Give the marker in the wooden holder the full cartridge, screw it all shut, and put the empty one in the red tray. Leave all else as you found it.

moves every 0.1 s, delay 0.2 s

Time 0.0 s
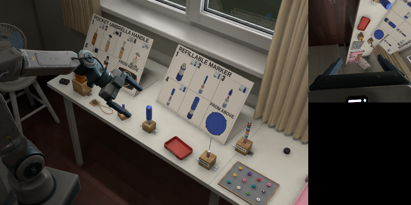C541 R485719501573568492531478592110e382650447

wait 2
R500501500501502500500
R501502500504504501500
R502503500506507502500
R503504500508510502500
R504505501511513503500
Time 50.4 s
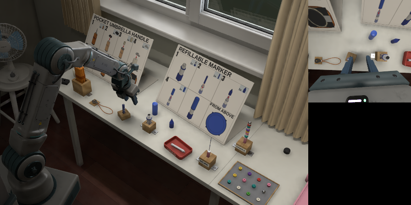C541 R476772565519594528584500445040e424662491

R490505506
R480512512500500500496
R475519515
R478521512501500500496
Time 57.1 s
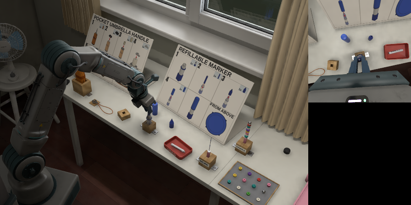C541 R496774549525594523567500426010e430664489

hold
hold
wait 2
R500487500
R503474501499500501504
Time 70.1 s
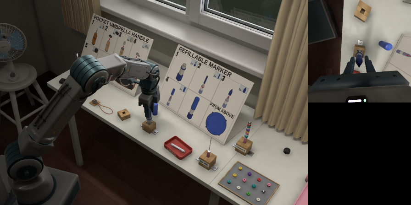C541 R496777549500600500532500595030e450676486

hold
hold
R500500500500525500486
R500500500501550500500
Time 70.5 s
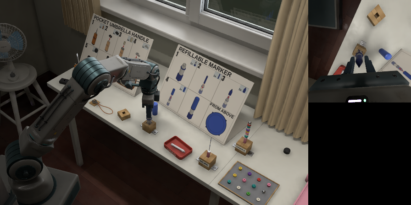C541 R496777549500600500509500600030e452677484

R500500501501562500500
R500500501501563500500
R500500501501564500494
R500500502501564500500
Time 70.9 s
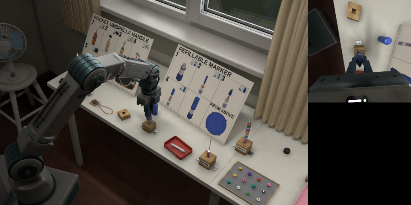C541 R496777549500600500569500572020e449675487

R500499502501563500500
R501499502501563499500
R501499502501563499500
R501500501501563499500
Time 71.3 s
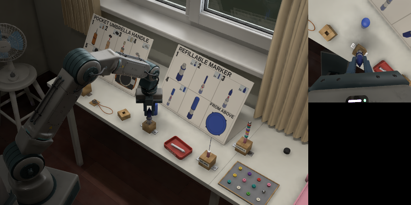C541 R496777549500600499598500480020e442674495

R501500501502563499500
R501500501501563499500
R501500501501563499500
R501500501501563499500
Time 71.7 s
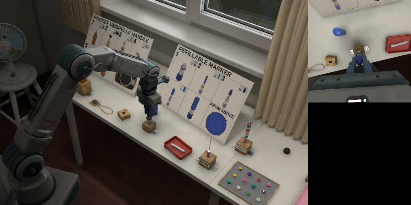C541 R496777549500600500555500416020e439674499

R501500501501564499500
R501500501501564500500e490502511
R501500501501563500500
R501500501502563499500
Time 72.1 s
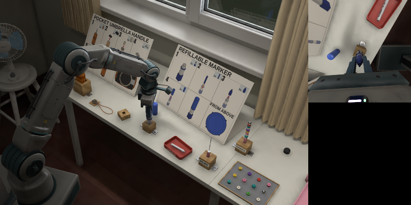C541 R496777549500600499458499409020e433675506

R501500502501563499500
R501500502501563499500
R501500502501563499500
R501500501502559499500
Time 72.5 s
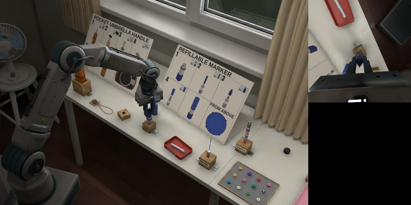C541 R496777549499600499406499465020e429676510

R501500501501538499500
R501500501501511499510
R501500501500478499500
R501500501500452499500
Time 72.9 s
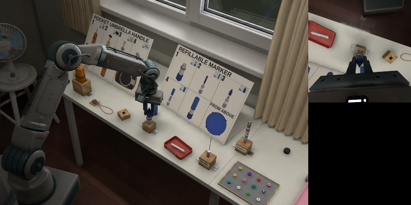C541 R496777549499600500405500530020e425678516

R501500501500439499500
R501500500500436499500
R500500500500436500500
R500499500500436500500
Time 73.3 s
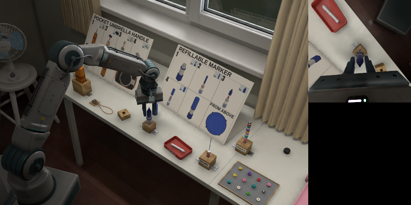C541 R496778549501600500410500456030e429676511

R500500500500437500500
R500500500499437500500
R500500500499437500500
R500500500499437500500
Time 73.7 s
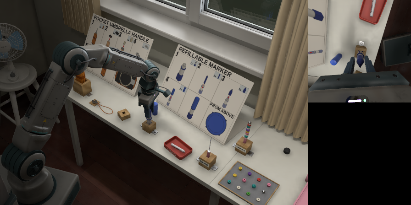C541 R496777549500600500468500405030e432675506

R500500499499437500500
R500500500499437500500
R500500500500437500500
R500499500500437500500
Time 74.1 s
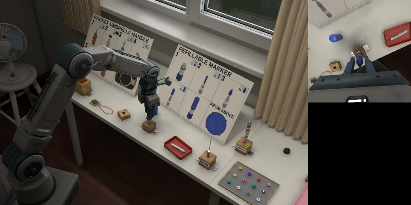C541 R496777549501600500564499423030e438674499

R500499500499438500500e514502484
R500500500499438500500
R500501500499437500500
R500500500499437500500
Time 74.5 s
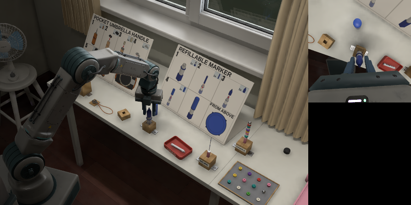C541 R496777549500600500599500490030e442674494

R500500500499437500500
R500500499500437500500
R500500499500437500500
R500500500499442500500
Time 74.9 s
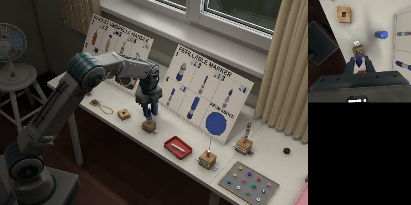C541 R496777549500600500570500572030e448675489

R500500501499462500500
R500500501500485500500
hold
hold
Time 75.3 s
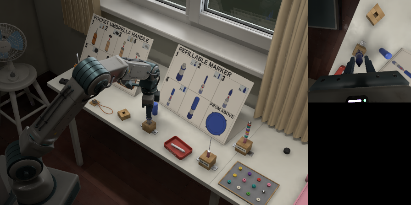C541 R496777549500600500510500600030e452677484

R500500500500525500487
R500500500501550500500
R499500500501562500500
R500500501501563500493
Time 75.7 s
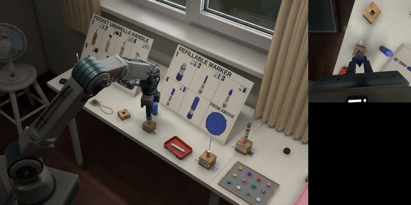C541 R496777549500600500542500591020e450676486

R500500501501563500500
R500500501501563500500
R500500502501563500500
R501500502501563500500
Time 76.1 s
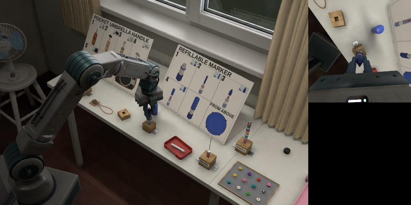C541 R496777549500600500597500524020e445675492

R501500502501563499500
R501500501501563499500
R501500501501563499500
R501500501501563500500
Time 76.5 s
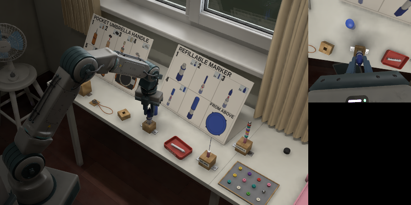C541 R496778549500600499586500449020e441674496

R501500501501563500500
R501500501501563500500e491501511
R501500501501563500500
R501500501501563500500
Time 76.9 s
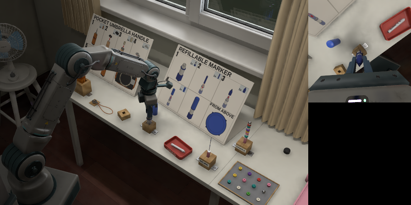C541 R496778549500600499513499401020e436674502

R501500501501563499500
R501500501501563499500
R501500501501563499500
R501500501501563499500
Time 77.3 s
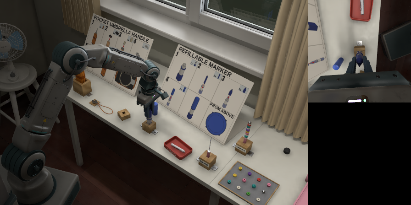C541 R496778549500600499423499436020e430676509

R501500501501563499500
R501500501501559499500
R501500501501538499500
R500500500501511499510
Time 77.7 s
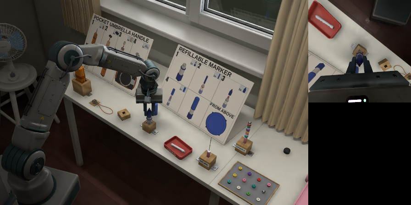C541 R496778549499600499400499509020e427678514

R500500500501478499500
R500500500500452500500
R500500500499439500500
R501500500499437500500
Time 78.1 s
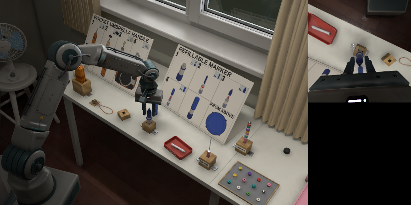C541 R496778549500600500400500499030e427677513

R500500500500437500500
R500499499500437500500
R500500499500437500500
R500500500499437499500
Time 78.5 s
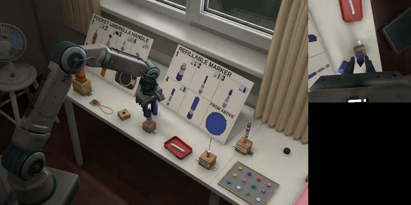C541 R496778549500600500439500421030e431675507

R500500500499437500500
R499500500499437500500
R500500500499437500500
R500500500500437500500
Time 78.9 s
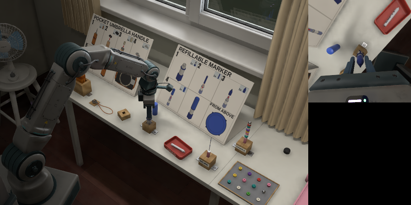C541 R496778549500600500524500403030e436674502

R500500500500438500500
R500500499499438500500e514501484
R500500500499437500500
R501500500499437500500
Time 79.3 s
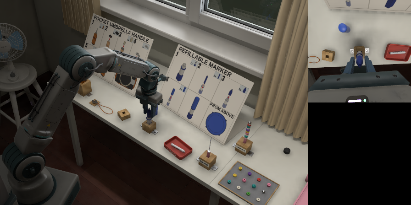C541 R496778549500600500591500458030e441674496

R500500500499437500500
R499500500499437500500
R500500500500437500500
R500500500500438500500
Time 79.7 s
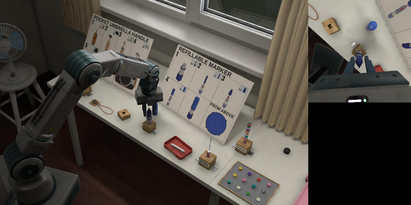C541 R496778549500600500594500535030e445675492

R500500500499438500500
R500500500499441500500
R500500500500462500500
R500500500500485500500
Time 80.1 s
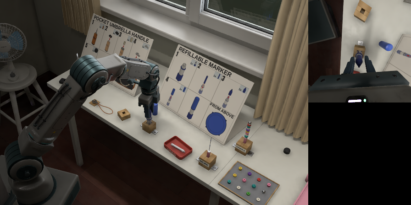C541 R496777549500600500532500595030e450676486

hold
R500500500
R500499499500504500486
R500499500501525500500
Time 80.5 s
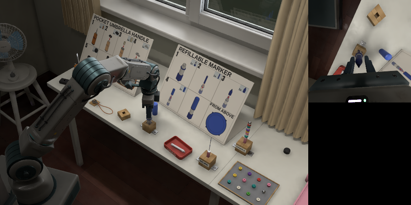C541 R496778549500600500509500600030e452677484

R500500500501547500500
R500500501501559500500
R500500501501561500494
R500500501501561500500
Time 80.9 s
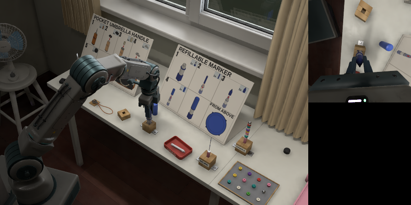C541 R496777549500600500551500586020e450676486

R500500501501561500500
R500500502501562500500
R501500502501562500500
R501500502501562499500
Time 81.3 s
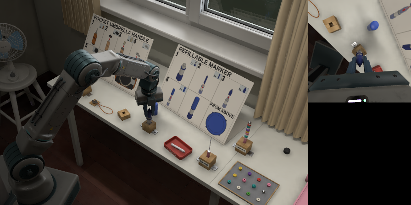C541 R496778549500600500600500505020e444674493

R501500501501561499500
R501500501501561499500
R501500501501561500500e491500510
R501500501501562500500
